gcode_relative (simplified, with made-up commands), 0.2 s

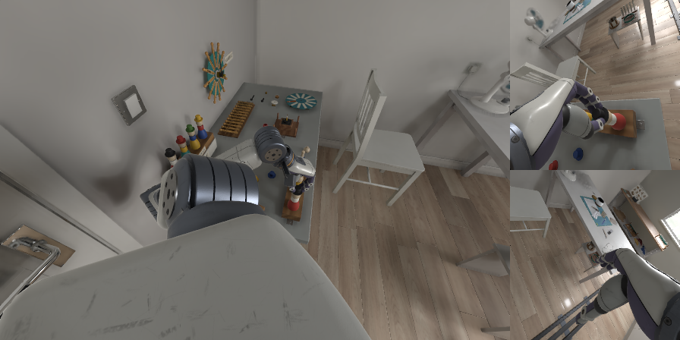R 621 66 1240, 0 0 -100, 100 0 0, 96, tips 15 -12 123, 21 106 124, 4 106 125, -13 107 122, -28 104 102. L 335 381 926, 0 0 -100, -100 9 0, 14, tips 16 -31 124, 24 -60 125, 6 -60 125, -10 -42 56, -22 -42 51. Base. Head 71 48. Camera 76 74 1435, 22 63 -75, 94 -33 0

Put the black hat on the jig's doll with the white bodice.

T2 G91 G1 X0.1 Y-0.1 Z-3.5 A0.0 B0.0 C0.0 S0.4
